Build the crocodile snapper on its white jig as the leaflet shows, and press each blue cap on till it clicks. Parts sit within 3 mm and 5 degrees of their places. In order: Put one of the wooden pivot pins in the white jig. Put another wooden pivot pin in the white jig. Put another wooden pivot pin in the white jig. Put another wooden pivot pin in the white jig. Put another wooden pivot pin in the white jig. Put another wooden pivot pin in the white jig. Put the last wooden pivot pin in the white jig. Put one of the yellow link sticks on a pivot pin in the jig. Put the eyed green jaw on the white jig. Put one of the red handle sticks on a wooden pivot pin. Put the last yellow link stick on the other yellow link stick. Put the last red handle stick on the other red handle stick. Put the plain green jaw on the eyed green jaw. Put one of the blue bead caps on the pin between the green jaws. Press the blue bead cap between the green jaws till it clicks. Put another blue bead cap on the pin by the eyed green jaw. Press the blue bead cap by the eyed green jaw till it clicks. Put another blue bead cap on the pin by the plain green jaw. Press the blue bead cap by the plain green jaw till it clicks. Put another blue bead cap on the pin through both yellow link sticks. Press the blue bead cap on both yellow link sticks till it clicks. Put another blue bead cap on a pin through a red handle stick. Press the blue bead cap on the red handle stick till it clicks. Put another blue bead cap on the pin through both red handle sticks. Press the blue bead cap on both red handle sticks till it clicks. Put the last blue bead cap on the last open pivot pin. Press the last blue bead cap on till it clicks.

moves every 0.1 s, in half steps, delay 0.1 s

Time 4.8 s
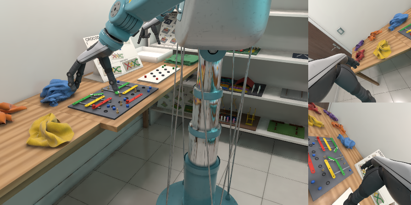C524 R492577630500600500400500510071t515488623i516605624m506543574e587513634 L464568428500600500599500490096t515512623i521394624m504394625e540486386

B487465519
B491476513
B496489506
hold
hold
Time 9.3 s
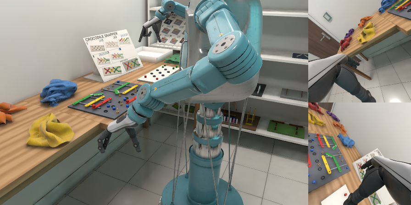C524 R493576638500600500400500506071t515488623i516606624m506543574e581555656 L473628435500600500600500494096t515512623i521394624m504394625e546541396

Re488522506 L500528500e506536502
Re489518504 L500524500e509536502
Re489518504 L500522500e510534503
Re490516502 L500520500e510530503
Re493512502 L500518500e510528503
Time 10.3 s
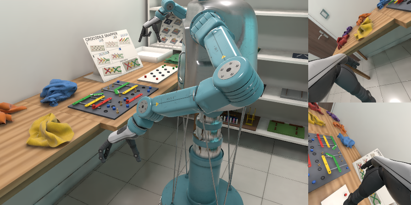C524 R493576638500600500400500506071t515488623i516606624m506543574e577562657 L473636435500600500600500494096t515512623i521394624m504394625e551554397

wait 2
R499506502
R497512503498502499500e500510497
R493520505497502500500e498520493
R489526507496504502500e496530489
R486536504494504501500e494538485
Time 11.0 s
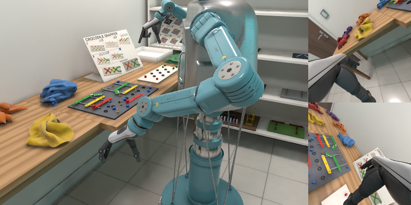C524 R492579639500600499400500507071t515488623i516606624m506543574e577566656 L473637435500600500600500494096t515512623i521394624m504394625e551555397

R482546501494502501500e489546481
R477556494493502499500e485552477
R470562486492500501500e479558472
R465566474492498501500e471562469
R459568462494494501500e462566464
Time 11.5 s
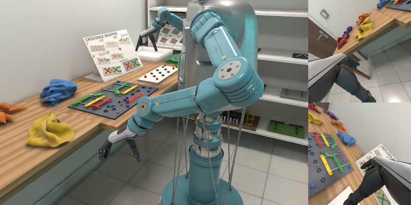C524 R485593637500600492400501508071t515488623i516606624m506543574e572579650 L473636435500600500600500494096t515512623i521394624m504394625e551554397

R450568447494490501500e455564461
R444564432496486502500e447562457
R440556418497484503500e441558455
R439548407499480504500e437552451
R440538400501476506500e435544453
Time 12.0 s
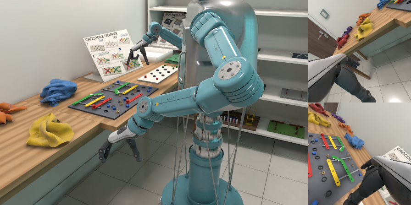C524 R472609620500599488400500497071t515488623i516606624m506543574e557594639 L473636435500600500600500494096t515512623i521394624m504394625e551554397

R443526395502476510500e435536453
R446516395505476509500e436528456
R452508400505476509500e439520458
R461502409507476511500
R469498421507480511500
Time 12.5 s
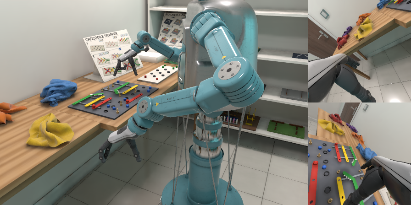C524 R457615593496600492403494475071t515488623i516606624m506543574e540601628 L473637435500600500600500494096t515512623i521394624m504394625e551554397

R476496434507484508500
R482496452505488507500
R490496471503492505500
R496498486500496503500
hold
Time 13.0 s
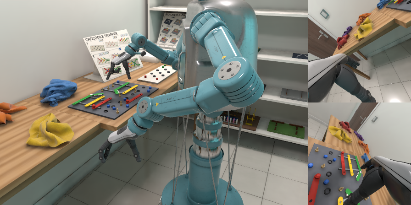C524 R452614580490599497407490464071t515488623i516606624m506543574e534602623 L473637435500600500600500494096t515512623i521394624m504394625e551554397

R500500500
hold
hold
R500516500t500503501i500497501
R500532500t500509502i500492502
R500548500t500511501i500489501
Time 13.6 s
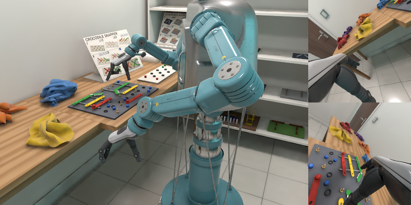C524 R452617580490599496407490464066t515491624i516602625m506543574e535603623 L473637435500600500600500494096t515512623i521394624m504394625e551554397

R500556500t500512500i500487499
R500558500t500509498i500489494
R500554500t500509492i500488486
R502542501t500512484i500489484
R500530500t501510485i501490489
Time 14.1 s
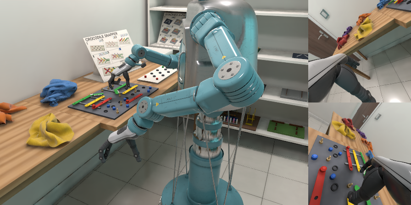C524 R452630580490599496408490463035t516510617i516579612m506543574e541605622 L473637435500600500600500494096t515512623i521394624m504394625e551554397

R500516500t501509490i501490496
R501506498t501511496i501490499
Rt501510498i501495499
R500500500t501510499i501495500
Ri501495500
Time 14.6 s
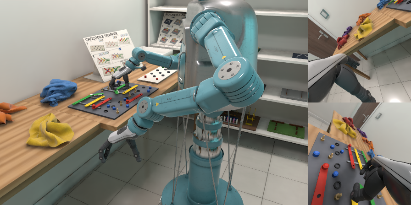C524 R452632580490599496408489463014t517526606i517568608m506543574e542605621 L473637435500600500600500494096t515512623i521394624m504394625e551554397

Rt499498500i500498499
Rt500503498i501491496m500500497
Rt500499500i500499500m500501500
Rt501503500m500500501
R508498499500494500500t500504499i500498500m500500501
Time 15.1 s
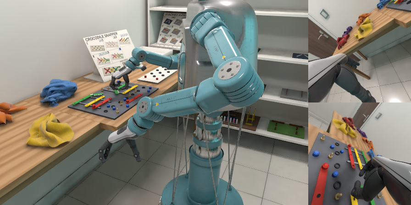C524 R452632580490599496408489463009t517529606i518562606m506544573e542605621 L473637435500600500600500494096t515512623i521394624m504394625e551554397

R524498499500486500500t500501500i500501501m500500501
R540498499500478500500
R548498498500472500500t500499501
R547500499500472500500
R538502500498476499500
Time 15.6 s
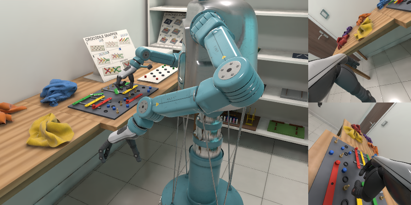C524 R462632579491599495416489446008t517530606i518563608m506544575e547601629 L473637435500600500600500494096t515512623i521394624m504394625e551554397

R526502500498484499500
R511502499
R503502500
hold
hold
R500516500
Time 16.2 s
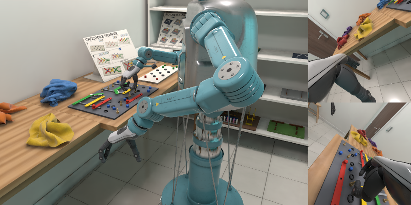C524 R465632579492599493420489441008t517531606i518563608m506544575e549600632 L473637435500600500600500494096t515512623i521394624m504394625e551554397

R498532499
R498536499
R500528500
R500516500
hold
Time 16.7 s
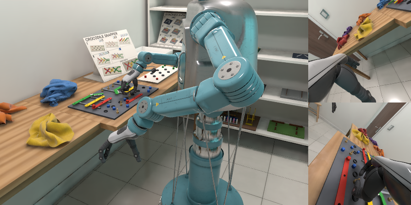C524 R465639579492599494420489441008t517531606i518563608m506544575e550600631 L473637435500600500600500494096t515512623i521394624m504394625e551554397

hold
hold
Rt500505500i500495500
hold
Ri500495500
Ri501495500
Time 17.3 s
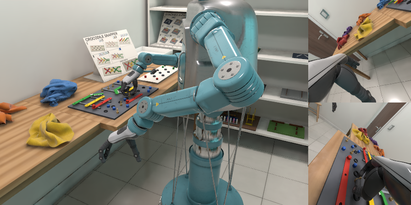C524 R465639579492599493420489441001t518535606i518559608m506544575e550600631 L473637435500600500600500494096t515512623i521394624m504394625e551554397

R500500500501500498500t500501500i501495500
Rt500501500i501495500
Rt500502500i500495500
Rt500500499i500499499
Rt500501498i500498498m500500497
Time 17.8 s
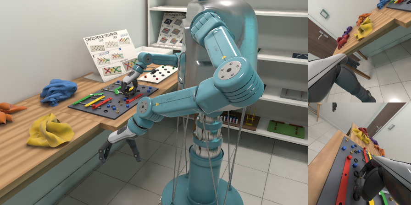C524 R465639579492600494420490441000t517536607i519553609m506544575e550601631 L473637435500600500600500494096t515512623i521394624m504394625e551554397

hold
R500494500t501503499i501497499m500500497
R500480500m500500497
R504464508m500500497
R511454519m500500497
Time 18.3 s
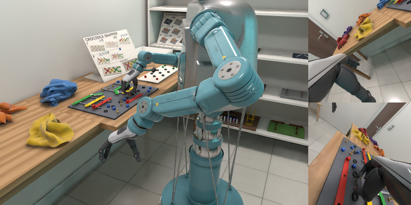C524 R465635580492600494420490441000t518536606i520553608m506544570e550600632 L473637435500600500600500494096t515512623i521394624m504394625e551554397

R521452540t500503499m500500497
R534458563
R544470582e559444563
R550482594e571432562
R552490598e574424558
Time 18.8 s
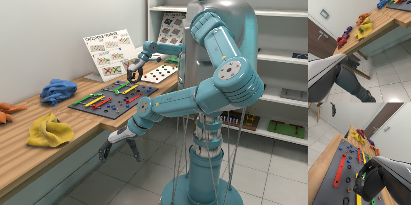C524 R473626594492599494420490441000t517536606i520553608m506544567e557591643 L473637435500600500600500494096t515512623i521394624m504394625e551554397

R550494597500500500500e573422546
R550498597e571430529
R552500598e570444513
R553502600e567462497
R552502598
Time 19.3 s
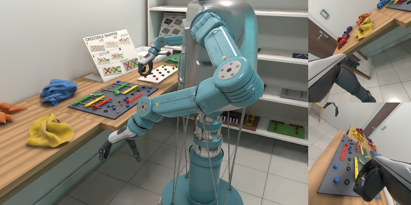C524 R486625620491599494420489441000t517536606i520553608m506544567e576573653 L473637435500600500600500494096t515512623i521394624m504394625e551554397

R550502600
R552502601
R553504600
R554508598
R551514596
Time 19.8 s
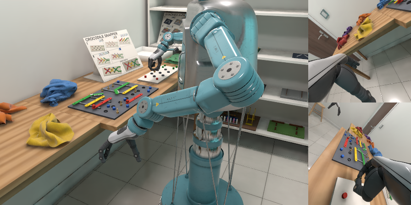C524 R501625649491599494420489441000t517536606i520553608m506544567e590570648 L473637435500600500600500494096t515512623i521394624m504394625e551554397

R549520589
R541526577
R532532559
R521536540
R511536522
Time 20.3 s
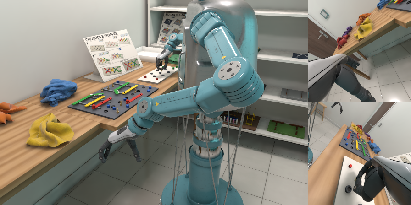C524 R511632667492599493420489441000t517536606i520553608m506544567e588572647 L473637435500600500600500494096t515512623i521394624m504394625e551554397

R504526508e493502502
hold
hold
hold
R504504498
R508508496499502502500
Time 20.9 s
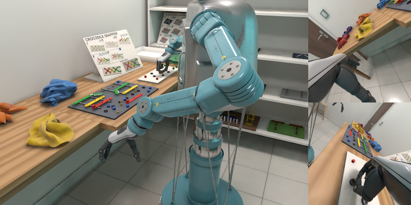C524 R511636668492599494420490441000t517536606i520553608m506544567e587572648 L473637435500600500600500494096t515512623i521394624m504394625e551554397

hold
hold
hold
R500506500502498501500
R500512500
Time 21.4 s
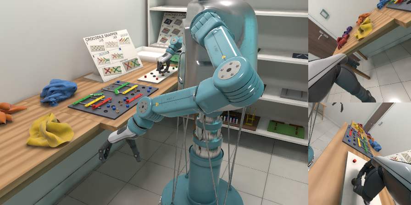C524 R512637667491599494420489441000t517536606i520553608m506544567e588573647 L473637435500600500600500494096t515512623i521394624m504394625e551554397

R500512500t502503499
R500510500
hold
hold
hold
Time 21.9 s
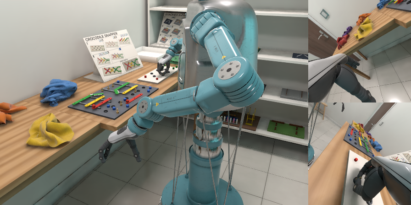C524 R512639667491599494420489441000t518536606i520553608m506544567e588574646 L473637435500600500600500494096t515512623i521394624m504394625e551554397

Rt500501499i500499499
Rt499500500i500499500
Rt500499500i500501500
Rt500498500i500502500
Rt501497500i500503500
Ri500503500
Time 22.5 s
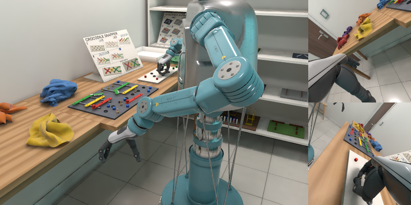C524 R512639667491599494420489441000t518534606i520555608m506544567e588574646 L473637435500600500600500494096t515512623i521394624m504394625e551554397

Rt500494501i499509500m500500503
Rt499495500m500500505
Rt499496501i499505500m500500506
Rt499500500i499501500
R500492500t500502500
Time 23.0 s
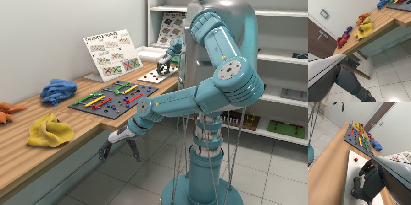C524 R512639667491599494420489441010t518529607i518563608m506544573e588574646 L473637435500600500600500494096t515512623i521394624m504394625e551554397

R500478500m500500501
R495466491
R486456473m500500501
R472456452
R460462429
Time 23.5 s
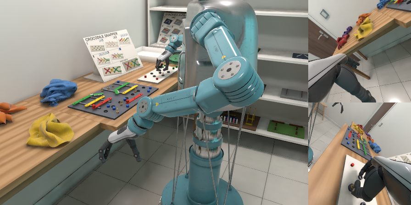C524 R509630662491599494420489441007t518531606i518563608m506544574e590571646 L473637435500600500600500494096t515512623i521394624m504394625e551554397

R451474414e502492504
R447484406e492492509
R446492402e481496513
R444496401e471500517
R444498401
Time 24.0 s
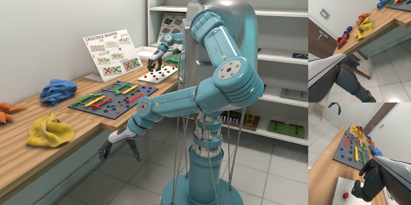C524 R496626638491599494420490441007t518531606i518563608m506544574e587570649 L473637435500600500600500494096t515512623i521394624m504394625e551554397

R444500401
R443500402
R444500403
R446504405498500499500
R448508409e429556486
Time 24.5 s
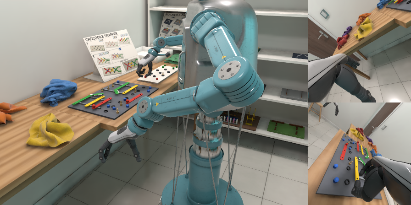C524 R482627612492599494420490441007t518531606i518563608m506544574e571573654 L473637435500600500600500494096t515512623i521394624m504394625e551554397

R453514418
R459518430
R470520448
R481522466
R489520481
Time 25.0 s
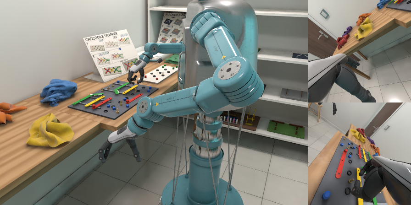C524 R472631596492599494420490441007t518531606i518563608m506544574e559588646 L473637435500600500600500494096t515512623i521394624m504394625e551554397

hold
hold
hold
R500518500
R500534500
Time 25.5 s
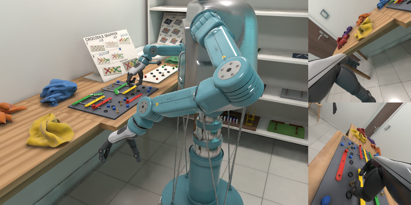C524 R472633595492599494420490441007t518531606i518563608m506544574e558589645 L473637435500600500600500494096t515512623i521394624m504394625e551554397

R500536500
R500526500
R500514500
hold
hold
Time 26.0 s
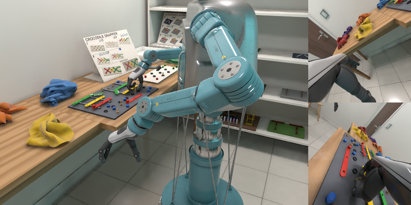C524 R472639595492599494420490441007t518531606i518563608m506544574e559591643 L473637435500600500600500494096t515512623i521394624m504394625e551554397

hold
Rt500505500i501495500
hold
Ri501494500
Ri500495500
Ri500495500
Rt499501500i500495500
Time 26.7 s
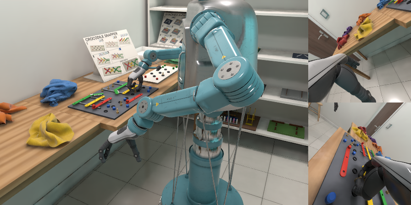C524 R472639595492599494420490441000t518536607i519556608m506544574e559591643 L473637435500600500600500494096t515512623i521394624m504394625e551554397

Rt500502500i501495499
Rt500500499i500498499m500500499
R500502500t500501498i500498498m500500497
hold
R500492500t501504498i501497498m500500497
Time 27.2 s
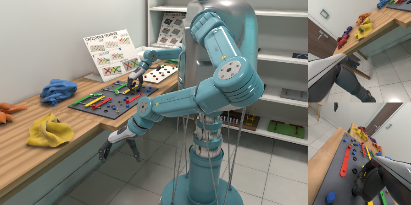C524 R472640595492599494420490441000t517535606i519553608m507544572e559591643 L473637435500600500600500494096t515512623i521394624m504394625e551554397

R500478500t501504499m500500497
R504464508m500500497
R512454520i500497499m500500497
R524452543e527452540
R539458570e545428549
